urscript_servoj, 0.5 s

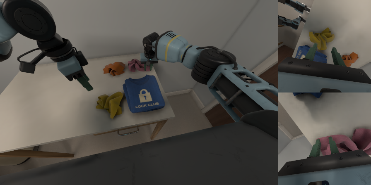R joints 111 14 -89 43 -99 78 -141, 702 -183 834, 13 -2 -99, 15 99 0, 28. L joints 141 37 -102 107 110 -82 -2, 471 137 1007, -1 -9 -100, 94 35 -4, 49. Torso joints 388. Base. Head -11 54. Camera 192 -14 1281, 57 -12 -81, -20 -98 0
servoj([1.9311, 0.2437, -1.5599, 0.7574, -1.7337, 1.3583, -2.4646]) # right
rq_move(190) # right
servoj([2.4594, 0.6491, -1.7803, 1.8721, 1.9267, -1.4309, -0.0351]) # left
rq_move(142) # left
set_torso([0.388])
set_base([0.000, 0.000, 0.0000])
set_head([-0.2004, 0.9479])

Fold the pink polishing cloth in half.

servoj([1.9261, 0.2286, -1.5625, 0.7392, -1.7364, 1.3516, -2.4670]) # right
rq_move(216) # right
servoj([2.4591, 0.6485, -1.7804, 1.8695, 1.9270, -1.4314, -0.0369]) # left
